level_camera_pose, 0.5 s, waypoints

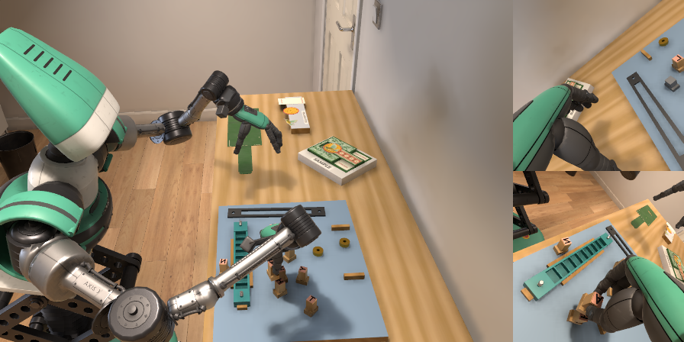R 14 787 770, 1 100 0, -37 0 93, 5, tips 16 33 125, 15 61 125, 6 45 63, -11 42 56, -22 41 51. L -20 711 1146, 0 100 0, -100 0 -4, 96, tips 15 12 123, 21 -106 124, 4 -106 125, -13 -107 122, -28 -104 102. Base. Camera 899, -2 56 83, 100 3 0
R503697442501600500463500593005t500500500i500500500m500500500r500500500l500500500 L495678536500600500400500496096t500500500i500500500m500500500r500500500l500500500 B500500500

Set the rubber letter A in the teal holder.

R492700450500600501412500547000t501511497i502490497
